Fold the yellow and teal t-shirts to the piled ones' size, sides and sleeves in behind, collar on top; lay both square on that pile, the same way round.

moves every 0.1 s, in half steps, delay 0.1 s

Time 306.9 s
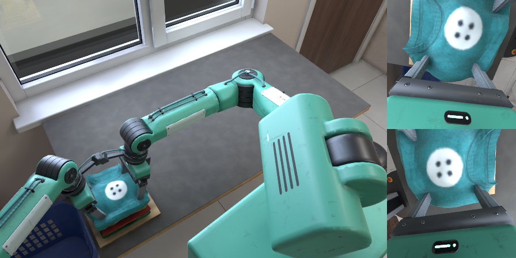C550 R459713374483598489445500584098e548661427 L434714358518598512555500416098e397651262

hold
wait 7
R500488500 L502488500
R500476500e496480503 L502476500
R502470500500500500500e496480503 L502468500
R502470500e498484502 L502468498
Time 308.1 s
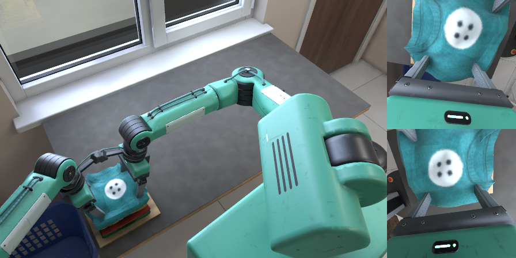C550 R458710374483598489445500584098e548659428 L434711358518598512555500416098e396651262

R502468500 L504468499
R502468500 L504468499
R504470499 L502468500
R502470500 L502470500
R502468500 L502470502
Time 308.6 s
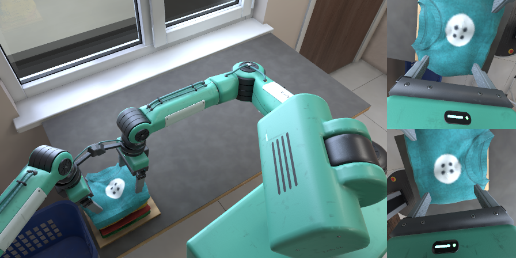C550 R458702374483598489445500584098e547655428 L434703358517598512555500416098e396648262

R502468500 L502468500
R506460503 L500458498
R509452505 L495450495e500478500
R511448507e502488502 L493448495e499474496
R511448507e503474504 L493448495
